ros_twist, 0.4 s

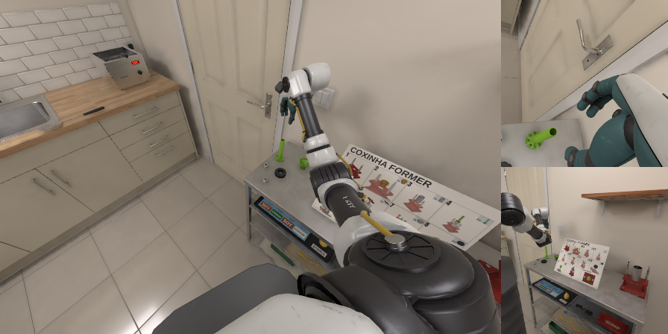R 574 -473 280, -1 0 -100, 97 -23 -1, 48, tips 15 16 124, 24 79 126, 6 78 125, -10 40 66, -21 39 59. Base. Head -27 48. Camera 62 -41 698, 59 -30 -75, -45 -89 0

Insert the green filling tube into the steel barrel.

twist: {linear: {x: 0.054, y: -0.034, z: -0.196}, angular: {x: -0.01, y: 0.01, z: 0.12}}
gripper: {position: 0.029}
thumb: {thumb_x: 0.002, thumb_y: 0.019, thumb_z: -0.002}
index: {index_x: -0.001, index_y: -0.013, index_z: -0.003}
middle: {middle_x: 0.000, middle_y: -0.013, middle_z: -0.004}
ring: {ring_x: 0.001, ring_y: 0.000, ring_z: -0.002}
little: {little_x: -0.001, little_y: 0.002, little_z: 0.000}
cmd_vel: {linear: {x: 0.000, y: 0.000}, angular: {z: 0.000}}
head: {pan: 0.00, tilt: 0.00}
